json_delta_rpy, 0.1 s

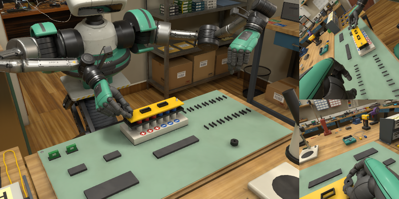R 475 -60 986, 45 61 -65, 81 -59 0, 5, tips 15 36 123, 16 67 125, 6 45 62, -10 43 56, -22 42 51. L 529 335 1063, 0 1 -100, -20 98 1, 11, tips 15 -29 124, 16 -65 126, 6 -43 74, -10 -40 66, -22 -39 60. Base. Camera 1207 -392 1475, -76 43 -49, 50 87 -3

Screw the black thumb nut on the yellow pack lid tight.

{"right": {"position": {"x": -0.2, "y": -0.2, "z": 0.4}, "rotation": {"roll": 0.0, "pitch": 0.0, "yaw": -2.2}, "grip": 0.00}}
